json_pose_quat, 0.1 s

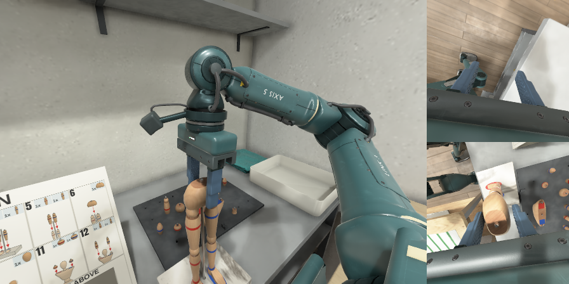R 322 -219 265, -1 8 -100, 100 -4 -2, 50. L 182 511 101, 1 0 -100, 99 10 1, 66. Base. Head -40 20. Camera 101 -60 463, 72 -60 -34, -64 -77 0
{"right": {"position": [0.322, -0.219, 0.265], "rotation": [0.034, -0.721, -0.691, -0.023], "gripper": 0.050}, "left": {"position": [0.182, 0.511, 0.101], "rotation": [0.003, 0.670, 0.743, 0.005], "gripper": 0.066}, "base": [0.000, 0.000, 0.000], "head": [-0.699, 0.349]}

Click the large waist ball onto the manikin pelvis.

{"right": {"position": [0.322, -0.224, 0.266]}, "head": [-0.699, 0.350]}
